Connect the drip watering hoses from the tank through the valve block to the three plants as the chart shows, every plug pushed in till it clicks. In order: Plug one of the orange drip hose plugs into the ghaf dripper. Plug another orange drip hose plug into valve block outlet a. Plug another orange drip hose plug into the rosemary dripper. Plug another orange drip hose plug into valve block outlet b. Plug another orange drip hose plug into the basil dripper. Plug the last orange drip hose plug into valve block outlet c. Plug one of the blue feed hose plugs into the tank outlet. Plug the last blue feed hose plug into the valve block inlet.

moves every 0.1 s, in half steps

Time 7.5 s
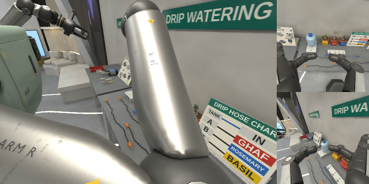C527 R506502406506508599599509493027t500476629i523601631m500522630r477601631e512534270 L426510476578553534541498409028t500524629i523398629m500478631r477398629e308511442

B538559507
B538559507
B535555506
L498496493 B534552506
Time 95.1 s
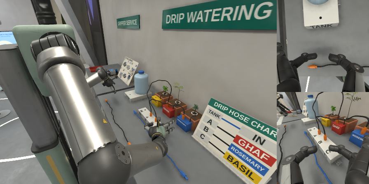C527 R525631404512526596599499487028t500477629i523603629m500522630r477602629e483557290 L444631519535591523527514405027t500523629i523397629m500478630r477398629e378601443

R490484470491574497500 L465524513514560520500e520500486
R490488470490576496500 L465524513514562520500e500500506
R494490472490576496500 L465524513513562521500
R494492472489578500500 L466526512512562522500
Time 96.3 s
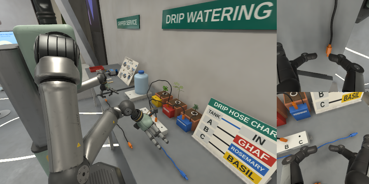C527 R526626384563577511519498402027t500477629i523603629m500522630r477602629e453587304 L424649525505600506412507453027t500523629i523397629m500478630r477398629e368601455

R504494476496506535500e412552571 L486514503497516509500
R501496465496504530500e411552592 L485518504496514507500
R501498445497502520500e415540593 L485522504497510506500
R498500439e425526580 L489516503500506503500
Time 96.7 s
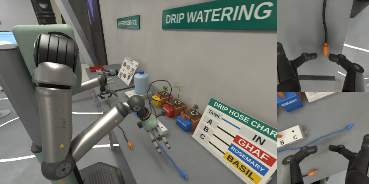C527 R526625376546589508516500401027t500477629i523603629m500522630r477602629e433597323 L421653526500600503407501463027t500523629i523397629m500478630r477398629e368601456

R492500451500500503500e443512556
R492500468 L497500497
hold
R501500496
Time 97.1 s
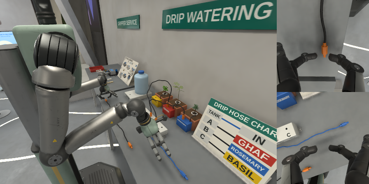C527 R525625369544589508516501401027t500477629i523603629m500522630r477602629e423599333 L420654526500600504407501464027t500523629i523397629m500478630r477398629e368601455

hold
hold
hold
L497500500500498500500
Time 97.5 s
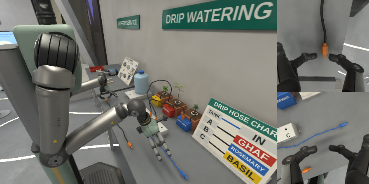C527 R525626369544589508516500401027t500477629i523603629m500522630r477602629e424599332 L420654526500600504407501464027t500523629i523397629m500478630r477398629e368601455

L496502496499492501500
L496504493499488501500
L496504490500486500500
L497506492500490500500
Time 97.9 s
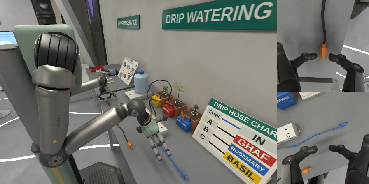C527 R525626369544589508516500401027t500477629i523603629m500522630r477602629e424599332 L419655525499600503410500457027t500523629i523397629m500478630r477398629e367601456

L498508493
L501510496500498500500
L501510496
L501510496
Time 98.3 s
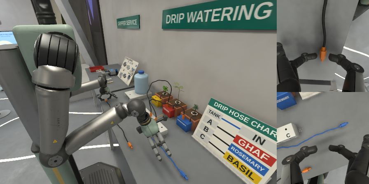C527 R525626369544589508516500401027t500477629i523603629m500522630r477602629e424599332 L419657524498600503411500454027t500523629i523397629m500478630r477398629e368601454

L500510497
L500508497
L499506499
L497506500
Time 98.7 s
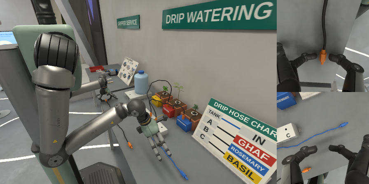C527 R525626369544589508516500401027t500477629i523603629m500522630r477602629e424599332 L420659524498600503411500454027t500523629i523397629m500478630r477398629e370601453

L499508499
hold
hold
L497498500
L497496500t500498500m500501500
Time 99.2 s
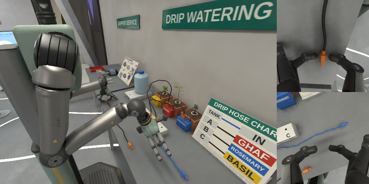C527 R525626369544589508516500401027t500477629i523603629m500522630r477602629e424599332 L420660524498600503411500454027t500523629i523397629m500478630r477398629e371601452

Lt500495500m500505500
hold
Lt500496500m500505500
Lt500497500m500505500
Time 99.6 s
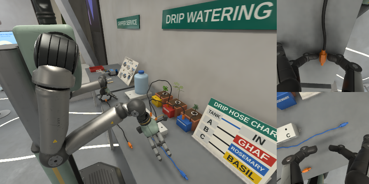C527 R525626369544589508516501401027t500477629i523603629m500522630r477602629e424599332 L420660524498600503411500454018t500519629i523397629m500483630r477398629e370601453

Lt500497500m500505500
Lt500497500m500505500
Lt500499499m500503498
Lt500495496i500503503m500511493r500504504
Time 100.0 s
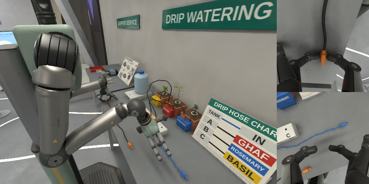C527 R525626369544589508516500401027t500477629i523603629m500522630r477602629e424599332 L420660524498600503411500454014t500518629i523397629m500486630r477398629e370601453

Lt500490493i500506505m500518488r500506505
Lt500488492i500506505m500519488r500506505
Lt500487493i500506505m500519490r500506505
Lt500489495i500506505m500515493r500506505
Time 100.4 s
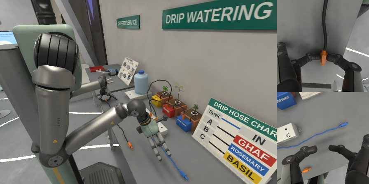C527 R525626369544589508516501401027t500477629i523603629m500522630r477602629e424599332 L420660524499600503411500454010t500517628i523402633m500488629r477403634e370601452

Lt500492496i500506505m500511495r500506505
Lt500494497m500508496r500504503
Lt500497498i500502502m500504498r500501501
Li500501500r500499499
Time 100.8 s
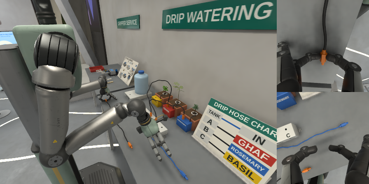C527 R525626369544589508516501401027t500477629i523603629m500522630r477602629e424599332 L420660524499600503411501454011t500517628i523405635m500488630r477405636e371601452

L499500499i500499499m500503499r500497498
L503482497i500498498
L510458493501500499500t500497499m500505498r500497497
L524438487517498491500t500497499i500496497r500498498
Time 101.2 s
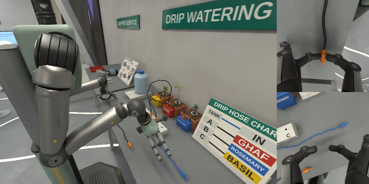C527 R525626369544589508516500401027t500477629i523603629m500522630r477602629e424599332 L422654523500600506411503454010t500516628i523407637m500488630r477404634e367601455

L535428478531494483500t500496499m500506497r500501500
L542432471539486474500i500496497m500507497r500504503
L550442468542480465500t500495498i500499499m500508496
L555454469538474461500t500494497m500509495r500504503
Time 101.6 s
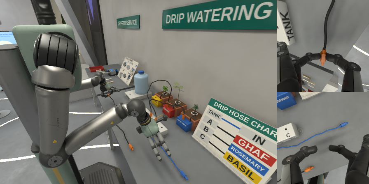C527 R525626369544589508516501401027t500477629i523603629m500522630r477602629e424599332 L432640518518592535421535450010t500516629i523404634m500488630r477407637e353595452

L555462469530470457500
L558466469522468454500t500493497i500502502m500511495r500503502e507484398
L562468471516466452500t500493496i500504503m500512494e506482419
L563474472511468449500t500492496m500513493r500503502e502484446
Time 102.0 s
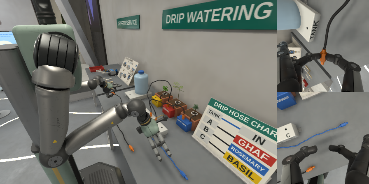C527 R525626369544589508516501401027t500477629i523603629m500522630r477602629e424599332 L446633512536576555452565441010t500516629i523406636m500488631r477410638e353592436

L563480475503470448500e502488460
L566484478499470446500t500491495i500502501m500514491r500503502e508494472
L569486478495474445500e504502499
L572488478492476445500t500490494i500503502m500516490r500503501e503510520
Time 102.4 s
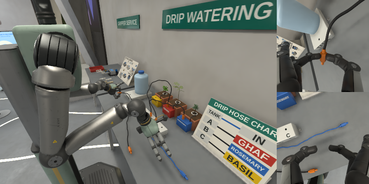C527 R525626369544589508516501401027t500477629i523603629m500522630r477602629e424599332 L461629507550559563495575434009t500516629i523409638m500488631r477412640e355591430

L573488479489478442500i500505503r500502501e514512514
L579490482486482442500t500489494m500517489r500503501
L585492482484486442500
L590492485482488444500t500488493i500504502m500518488r500503502e541520521
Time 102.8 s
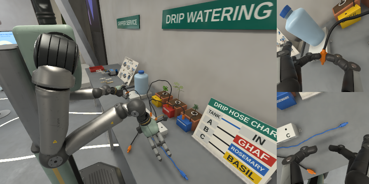C527 R525626369544589508516501401027t500477629i523603629m500522630r477602629e424599332 L479627503563542565534561428009t500516629i523413641m500488631r477416642e360594432

L596496487481490442500e547526537
L602498493479494441500i500505502m500520487r500503502e558526532
L606500497478498445500t500487492i500504502m500520486e571522519
L613500498478500448500e582520530
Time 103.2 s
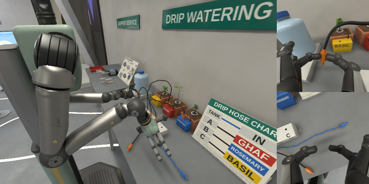C527 R525626369544589508516501401027t500477629i523603629m500522630r477602629e424599332 L503627501574523563556529423009t500515629i523419643m500488631r477419644e374599437

L613500504479502452500i500503502m500521485r500503501e586518547
L612502511482504461500e594512544
L612504517484506468500e600506547
L596504516490504479500e588500547
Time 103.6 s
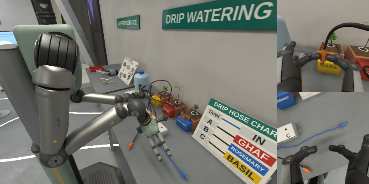C527 R525626369544589508516501401027t500477629i523603629m500522630r477602629e424599332 L528627503580509559559503419009t500515629i523421645m500488631r477421645e395602447

L577502516496502490500e576494537
L554500513497502497500e557492530
L535498509e539494529
L516500507e520498520
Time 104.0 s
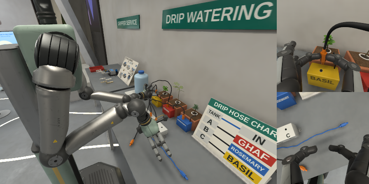C527 R525626369544589508516501401027t500477629i523603629m500522630r477602629e424599332 L540628506581507558558500419009t500515629i523421645m500488631r477421645e408601454

L503498503e509500506
Le503500500
hold
hold
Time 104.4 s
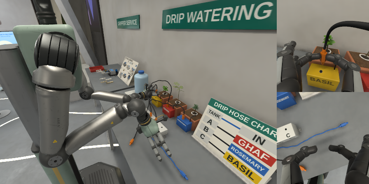C527 R525626369544589508516501401027t500477629i523603629m500522630r477602629e424599332 L540628506581507558558500419009t500515629i523421645m500488631r477421645e409601455

hold
hold
L494506500
L493514499
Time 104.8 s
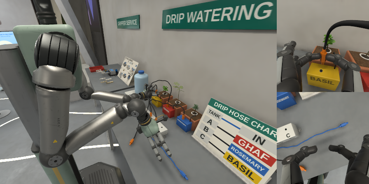C527 R525626369544589508516501401027t500477629i523603629m500522630r477602629e424599332 L539629506581508558558500419009t500515629i523421645m500488631r477421645e409601455

L490522499
L490522499
L493518499500498500500
L497512500
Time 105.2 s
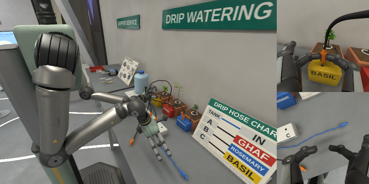C527 R525626369544589508516501401027t500477629i523603629m500522630r477602629e424599332 L538633505581507559559500419009t500515629i523421645m500488631r477421645e409601454

L500510503
L501512504
R497498500 L501510504
L501508504
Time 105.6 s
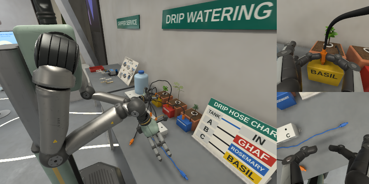C527 R525626369544589508516501401027t500477629i523603629m500522630r477602629e424599332 L539636506581507559559500419009t500515629i523421645m500488631r477421645e411600454

L500508500
L497506500
L496508499
L494510497
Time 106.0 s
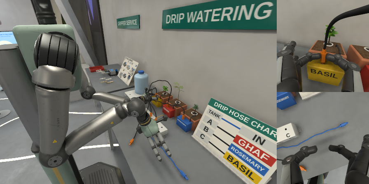C527 R525626369544589508516501401027t500477629i523603629m500522630r477602629e424599332 L539637506581507559559500419009t500515629i523421645m500489631r477421645e412600454

hold
hold
hold
L494504497499500501500
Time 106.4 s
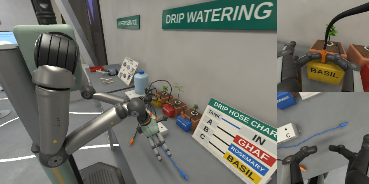C527 R525626369544589508516501401027t500477629i523603629m500522630r477602629e424599332 L539638506581507559559500419009t500515629i523421645m500489631r477421645e412600454

L494506497497500503500
L494512497
L494518497
L494522497e504500507
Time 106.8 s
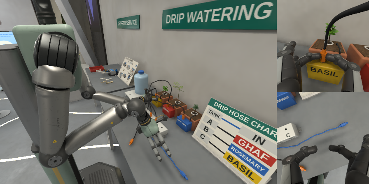C527 R525626369544589508516501401027t500477629i523603629m500522630r477602629e424599332 L539638506581507559559500419009t500515629i523421645m500488631r477421645e412600454

L494524497e503500511
L494522497e503500511
Le500500508
L494514497
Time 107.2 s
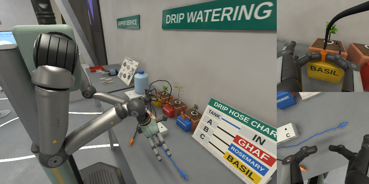C527 R525626369544589508516501401027t500477629i523603629m500522630r477602629e424599332 L539639506581507559559500419009t500515629i523421645m500488631r477421645e413600457

L494510497
L494508497
hold
hold
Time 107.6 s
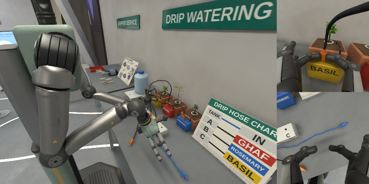C527 R525626369544589508516501401027t500477629i523603629m500522630r477602629e424599332 L539639506581508559559500419009t500515629i523421645m500488631r477421645e412600457

L494506497t500490494i500501500m500517489r500501500
L494504497t500496498m500506497
L496502496t500501500i500499500m500500501r500499500
L497500497i500499500m500499500r500499500
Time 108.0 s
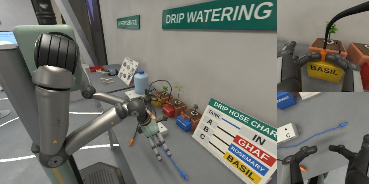C527 R525626369544589508516501401027t500477629i523603629m500522630r477602629e424599332 L538640505580509559559500419010t500516629i523421645m500488631r477421645e412600456

L497496497t500501500
L497494497t500502500m500499499
L490492493t500504500m500497499
L481488488t500507500i500492496m500492499r500492496
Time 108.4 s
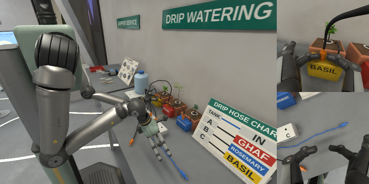C527 R525626369544589508516501401027t500477629i523603629m500522630r477602629e424599332 L537639504581509559559500419015t500518629i523421645m500485631r477421645e410601456

L471484481t500507500i500487492m500491500r500486492
L466478478t500504500i500487492m500494500r500486492
L466478478i500488492r500487491
L471480481i500489491r500489492
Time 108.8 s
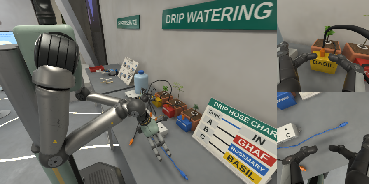C527 R525626369544589508516501401027t500477629i523603629m500522630r477602629e424599332 L531634500581509559559500419027t500523629i523405635m500478631r477404635e402602453

L477486486i500492493r500492494
L484488490i500495495r500495496
Li500497497
Li500498499
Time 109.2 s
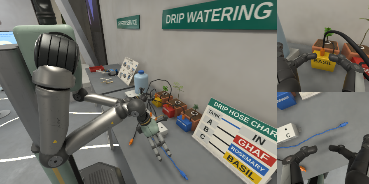C527 R525626369544589508516501401027t500477629i523603629m500522630r477602629e424599332 L528633498581509559559500419028t500524629i523398629m500478631r477398630e398603452

Li500499500
hold
L497498500
R490504504500496500500 L486498500
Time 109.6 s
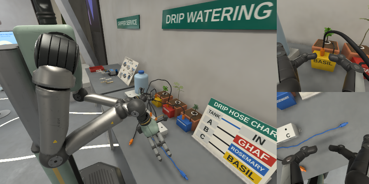C527 R525626369544589508517500401027t500477629i523603629m500522630r477602629e424599332 L528633498581509559559500419028t500524629i523398629m500478631r477398630e398603452

R475514515501484504500 L466498501499500501500
R457524528500468508500 L441496501494500506500
R438532541496454510500 L418492507489498511500e418500504
R430538546489446511500e458488526 L401490513483496520500
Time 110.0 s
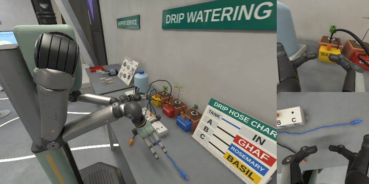C527 R515632376535592517542501409027t500477629i523603629m500522630r477602629e412599351 L514632499579518559560499420028t500524629i523398629m500478631r477398630e386603452

R424546552482440516500e496492432 L391486517478496529500
R422552555476440522500e543496372 L387484521472494534500
R420556554469446529500e586500380 L391484526469494537500
R427558549468456530500e597504429 L394486531468494541500
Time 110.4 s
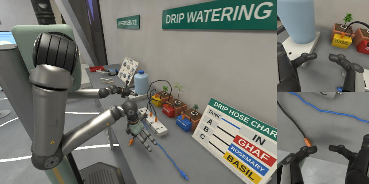C527 R498644388512599508576495435027t500477629i523603629m500522630r477602629e421598329 L490629504568549554563499422028t500524629i523398629m500478631r477398630e367600452

R440554542474470527500e575508483 L395488540467492543500
R452544535482482521500 L393488544465492542500
R465534525490490513500 L392488543464494540500e496502538
R478522514 L396486538465494539500e498502565
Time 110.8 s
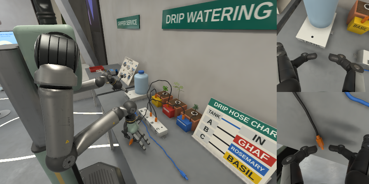C527 R488653394499600496584499446027t500477629i523603629m500522630r477602629e432599328 L466627512546579540567500426028t500524629i523398629m500478631r477398630e362599456

R490508504 L414488531471496530500e498498565
L434492525480496520500
R500500497 L451498519490498513500
L468498510496498507500
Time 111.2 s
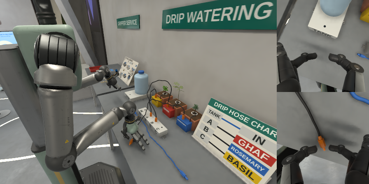C527 R488654395499600497584499446027t500477629i523603629m500522630r477602629e432599328 L453626517534589531568499427028t500524629i523398629m500478631r477398630e361599461

hold
hold
hold
hold
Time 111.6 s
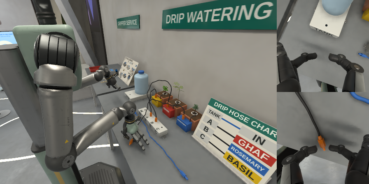C527 R488654395499600497584499446027t500477629i523603629m500522630r477602629e431599328 L452626517533589531569500427028t500524629i523398629m500478631r477398630e360599462

R499500501499492501500
R499500504496484501500
R502502507494478503500
R504502507494476503500
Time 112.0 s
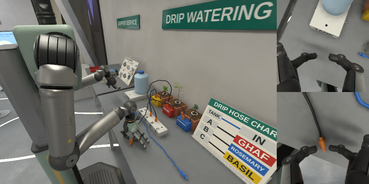C527 R488654396498600493590499457027t500477629i523603629m500522630r477602629e434600329 L452626517533589531569500427028t500524629i523398629m500478631r477398630e360599462

R500502506497480503500
R500500503499486501500
hold
R499498499500498500500
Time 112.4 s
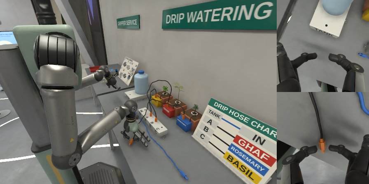C527 R488654397498600492594499465027t500477629i523603629m500522630r477602629e435600330 L452626517533589531569500427028t500524629i523398629m500478631r477398630e360599462

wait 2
R499500501
R499502501
R499504499499500499500
R499506499
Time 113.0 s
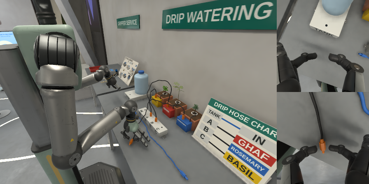C527 R488655397498600491594499465027t500477629i523603629m500522630r477602629e436600330 L452626517533589531569500427028t500524629i523398629m500478631r477398630e360599462

R499508499
R499510499
R499510499
R499510499
